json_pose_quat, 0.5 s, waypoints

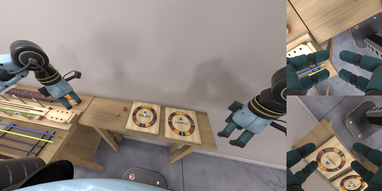R 314 -270 201, -3 -3 -100, -79 62 1, 60, tips 19 -38 120, 19 38 120, -19 38 120, -19 -38 120. L 330 368 202, 0 0 -100, -49 -87 0, 13, tips 19 15 109, 19 -15 109, -19 -15 109, -19 15 109. Base. Camera 130 14 547, 65 12 -75, 17 -98 0
{"right": {"position": [0.314, -0.270, 0.201], "rotation": [0.021, 0.437, -0.899, 0.007], "gripper": 0.060, "thumb": [0.019, -0.038, 0.120], "index": [0.019, 0.038, 0.120], "middle": [-0.019, 0.038, 0.120], "ring": [-0.019, -0.038, 0.120]}, "left": {"position": [0.330, 0.368, 0.202], "rotation": [0.001, -0.968, 0.251, 0.002], "gripper": 0.013, "thumb": [0.019, 0.015, 0.109], "index": [0.019, -0.015, 0.109], "middle": [-0.019, -0.015, 0.109], "ring": [-0.019, 0.015, 0.109]}, "base": [0.000, 0.000, 0.000]}

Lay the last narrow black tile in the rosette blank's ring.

{"right": {"position": [0.299, -0.389, 0.200], "rotation": [0.000, 0.348, -0.938, -0.001], "gripper": 0.059}, "left": {"rotation": [0.002, -0.968, 0.251, 0.002], "thumb": [0.019, 0.014, 0.109], "index": [0.019, -0.014, 0.109], "ring": [-0.019, 0.014, 0.109]}}
